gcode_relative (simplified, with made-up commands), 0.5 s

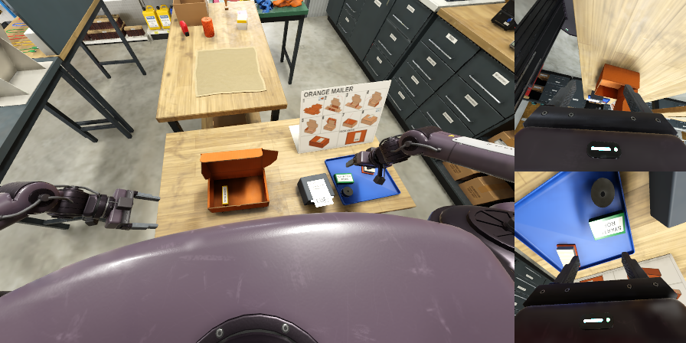R 404 -497 115, 26 -7 -96, 28 96 0, 79. L 311 319 173, -3 -67 -74, 99 9 -12, 90. Base. Head -9 63. Camera 116 -10 764, 45 -7 -89, -15 -99 0

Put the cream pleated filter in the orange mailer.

T1 G91 G1 X15.6 Y-101.8 Z-7.7 A-0.1 B-0.1 C-3.1 S79.1
T2 G91 G1 X0.1 Y-0.4 Z0.1
